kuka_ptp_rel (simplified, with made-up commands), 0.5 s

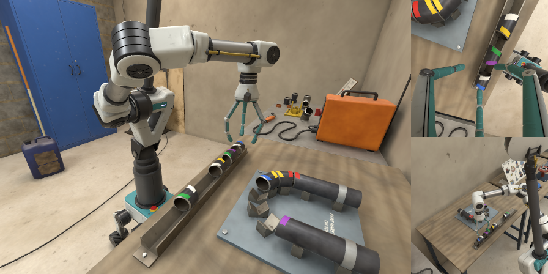R joints 143 15 -108 83 -55 87 66, 558 58 113, 0 0 -100, -100 6 0, 81, tips 0 -47 200, 41 24 200, -40 24 199. Torso joints 146. Camera 830 -554 392, -54 74 -39, 80 60 2

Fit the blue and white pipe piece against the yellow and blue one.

PTP_REL {A1 -0.73, A2 -1.54, A3 0.55, A4 3.26, A5 -0.95, A6 -2.58, A7 -1.04}
GRIP(81.5)
